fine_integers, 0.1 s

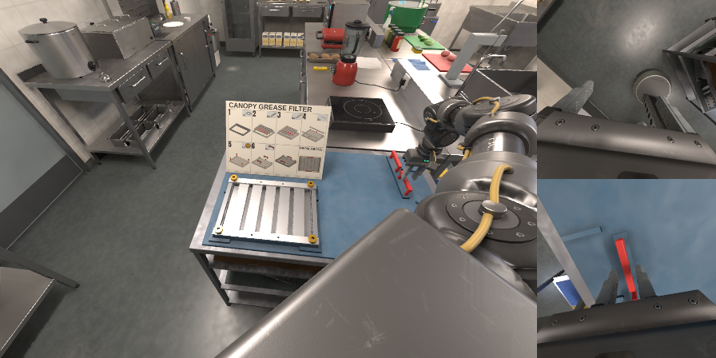R 260 -830 84, 0 0 -100, 66 75 0, 30. L 417 475 326, 0 0 -100, 0 -100 0, 110. Base. Head -35 48. Camera 114 -45 700, 55 -38 -74, -57 -82 0
26047,-82968,8419,11103,29387,-65,3028,41722,47529,32560,31412,-59,16,11000,0,0,0,-6113,8374

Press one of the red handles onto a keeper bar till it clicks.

26140,-83037,6798,11110,29388,-70,3028,41771,47517,32546,31411,-59,31,11000,4,-1,4,-6109,8374
